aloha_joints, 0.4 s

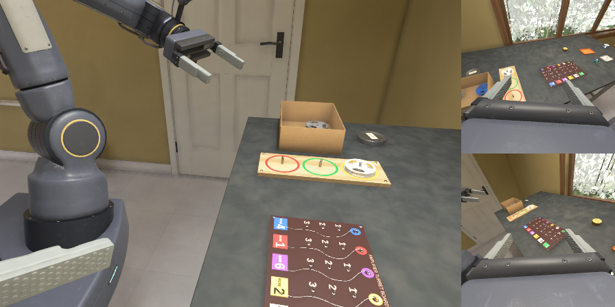R joints 27 -13 -2 129 63 65 67, 365 -191 247, 57 76 -30, 77 -63 -12, 110. L joints 55 -21 -1 121 60 71 66, 346 344 271, 81 -42 -40, -48 -88 -5, 110. Torso joints 478. Camera 423 -282 407, -9 88 -47, 100 10 0
[0.959, -0.361, -0.018, 2.109, 1.043, 1.236, 1.144, 1.00, 0.463, -0.228, -0.043, 2.255, 1.103, 1.131, 1.176, 1.00, 0.478]

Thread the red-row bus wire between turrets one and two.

[0.950, -0.385, 0.035, 2.155, 1.054, 1.151, 1.178, 0.82, 0.463, -0.226, -0.043, 2.254, 1.104, 1.130, 1.175, 1.00, 0.478]
